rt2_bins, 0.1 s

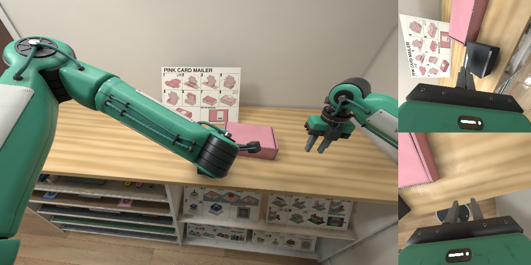R 564 -369 146, -1 -1 -100, -13 -99 1, 30. L 522 -22 177, 76 -3 -64, -64 3 -77, 0. Base. Camera 140 4 554, 76 5 -64, 7 -100 0

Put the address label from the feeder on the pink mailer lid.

0 128 128 128 128 128 128 186 134 121 128 127 125 127 255 128 128 128
